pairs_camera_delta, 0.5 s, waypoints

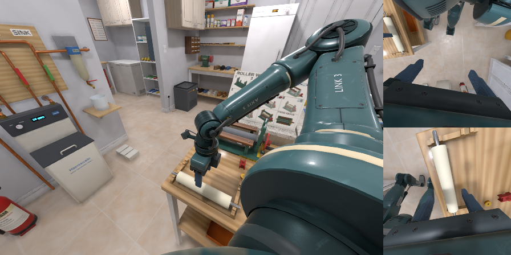R 42 166 449, 0 83 56, 49 -49 72, 67. L -241 68 64, 0 82 57, -78 35 -51, 110. Base. Head -39 34. Camera 510, 0 -82 -57

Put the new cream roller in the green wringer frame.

R: position x=-1 y=+73 z=+50 rotation rx=+0.4 ry=-0.4 rz=+0.2 | L: position x=+1 y=+0 z=+0 | base forward=+0 left=+0 turn_left=+0.0
